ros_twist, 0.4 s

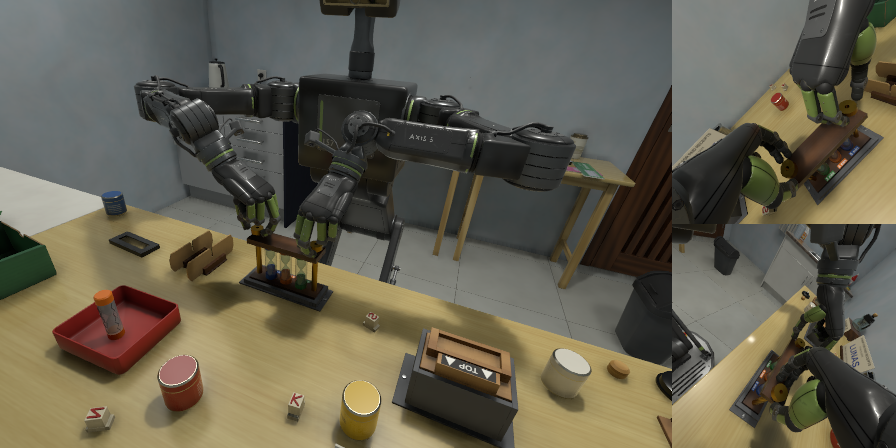R 423 -65 136, -1 -1 -100, -6 100 -1, 30, tips 15 25 124, 24 69 126, 6 69 125, -10 40 66, -22 39 59. L 426 70 133, -2 -1 -100, -97 23 2, 30, tips 15 -24 124, 24 -69 125, 6 -69 125, -10 -40 66, -21 -39 59. Base. Camera 912 278 466, -83 -29 -48, -37 93 7

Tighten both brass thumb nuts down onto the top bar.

right_twist: {linear: {x: 0.004, y: -0.001, z: -0.004}, angular: {x: 0.02, y: 0.01, z: 1.58}}
right_gripper: {position: 0.019}
right_thumb: {thumb_x: 0.001, thumb_y: 0.014, thumb_z: -0.003}
right_index: {index_x: -0.001, index_y: -0.016, index_z: -0.002}
right_middle: {middle_x: 0.000, middle_y: -0.012, middle_z: 0.000}
right_ring: {ring_x: 0.000, ring_y: 0.000, ring_z: 0.000}
right_little: {little_x: 0.000, little_y: 0.000, little_z: 0.000}
left_twist: {linear: {x: 0.004, y: 0.003, z: -0.003}, angular: {x: 0.03, y: -0.01, z: 1.60}}
left_gripper: {position: 0.022}
left_thumb: {thumb_x: -0.002, thumb_y: -0.006, thumb_z: 0.000}
left_index: {index_x: 0.000, index_y: 0.015, index_z: 0.000}
left_middle: {middle_x: 0.000, middle_y: 0.010, middle_z: -0.001}
left_ring: {ring_x: -0.002, ring_y: 0.000, ring_z: 0.000}
left_little: {little_x: -0.001, little_y: 0.003, little_z: 0.000}
cmd_vel: {linear: {x: 0.000, y: 0.000}, angular: {z: 0.000}}
